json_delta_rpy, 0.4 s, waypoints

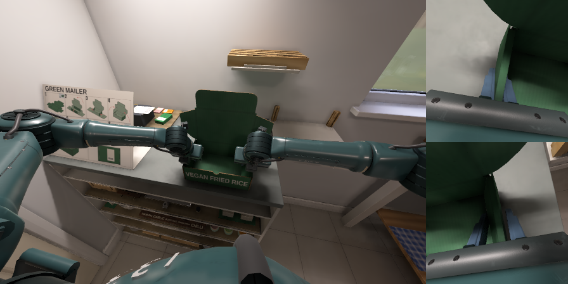R 512 -41 38, 50 0 -87, 1 -100 0, 33. L 512 185 23, 49 0 -87, -1 -100 0, 9. Base. Head 12 40. Camera 112 17 462, 75 16 -64, 20 -98 0

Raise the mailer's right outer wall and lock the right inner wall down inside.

{"right": {"position": {"x": 0.4, "y": -2.0, "z": 2.0}, "rotation": {"roll": -0.3, "pitch": 0.1, "yaw": -0.3}, "grip": 0.00}, "left": {"position": {"x": 0.5, "y": 0.8, "z": -3.9}, "rotation": {"roll": -0.1, "pitch": -1.0, "yaw": 0.2}, "grip": 0.06}, "base": {"forward": 0.1, "left": -0.2, "turn_left": 0.0}, "head": {"pan": -0.2, "tilt": 0.0}}
